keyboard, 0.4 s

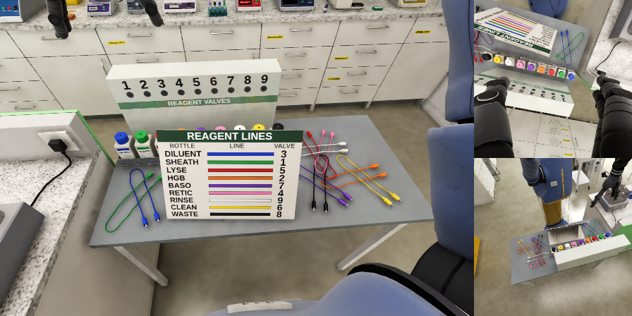R -258 172 507, 0 100 0, -97 0 -25, 152, tips 0 -92 177, 15 90 178, -15 90 178. Base. Camera 1508, 0 77 64, 100 0 0

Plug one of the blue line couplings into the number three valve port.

> a1 s1 B -53 78 -3.4
